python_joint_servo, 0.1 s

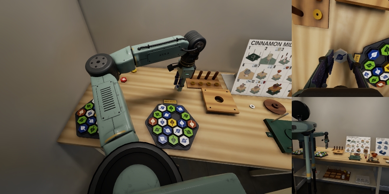R joints -18 96 82 104 -96 -96 11, 639 -275 77, 2 0 -100, -99 13 -2, 39. Torso joints 619. Base. Head -10 52. Camera 230 -13 541, 61 -11 -79, -17 -98 0
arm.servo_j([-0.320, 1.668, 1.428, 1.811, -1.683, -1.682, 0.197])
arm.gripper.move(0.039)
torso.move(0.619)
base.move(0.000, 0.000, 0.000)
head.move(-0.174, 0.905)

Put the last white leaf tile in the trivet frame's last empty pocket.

arm.servo_j([-0.388, 1.672, 1.408, 1.996, -1.727, -1.677, -0.044])
arm.gripper.move(0.030)
